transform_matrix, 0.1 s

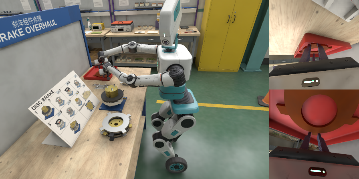R 712 -415 22, 26 -56 -78, 91 42 0, 31. L 630 -240 23, 31 -66 -69, 90 43 0, 31. Base. Camera 243 1080 707, 7 -84 -54, -100 -5 -6
right matrix: -0.335 0.905 0.261 0.712 0.708 0.425 -0.564 -0.415 -0.621 -0.004 -0.784 0.022; gripper: 0.031
left matrix: -0.292 0.905 0.309 0.630 0.621 0.426 -0.658 -0.240 -0.727 0.000 -0.687 0.023; gripper: 0.031
base: 0.000 0.000 0.000

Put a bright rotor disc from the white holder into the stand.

right matrix: -0.335 0.905 0.261 0.712 0.709 0.425 -0.564 -0.415 -0.621 -0.004 -0.784 0.033
left matrix: -0.293 0.904 0.310 0.630 0.621 0.427 -0.657 -0.240 -0.727 0.000 -0.687 0.033
